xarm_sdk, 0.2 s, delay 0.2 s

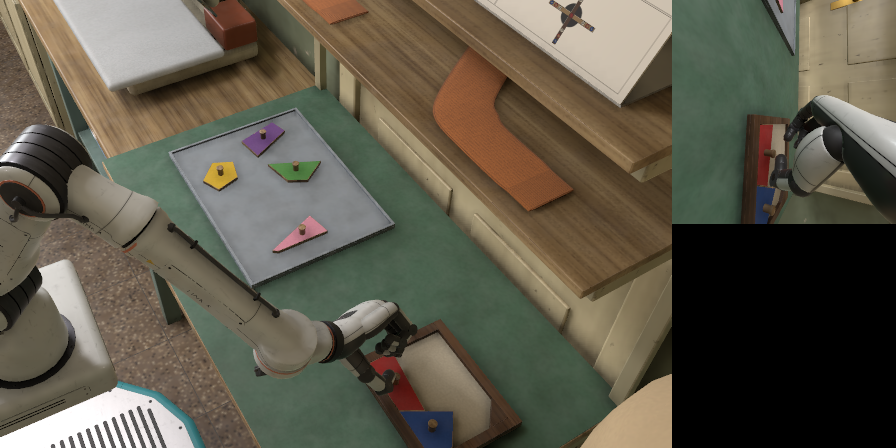R 628 -361 853, 49 -46 -75, 69 72 1, 15, tips 24 41 155, 24 93 157, 9 61 105, -14 57 94, -30 55 84. Camera 197 -930 1980, 32 60 -73, 88 -47 0
arm.set_servo_cartesian([627.6, -360.5, 853.0, 179.5, 41.8, 136.0])
arm.set_gripper_position(95)
arm.move_thumb(24.5, 40.7, 154.6)
arm.move_index(24.2, 92.9, 156.9)
arm.move_middle(9.2, 61.5, 105.0)
arm.move_ring(-14.4, 56.8, 93.9)
arm.move_little(-30.1, 55.5, 84.3)

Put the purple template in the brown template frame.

arm.set_servo_cartesian([637.0, -276.5, 877.9, 179.6, 41.8, 137.3])
arm.move_thumb(23.7, 40.4, 154.7)
arm.move_index(24.2, 93.2, 156.8)
arm.move_middle(9.2, 61.6, 105.2)
arm.move_ring(-14.6, 56.9, 94.3)
arm.move_little(-30.4, 55.6, 83.8)
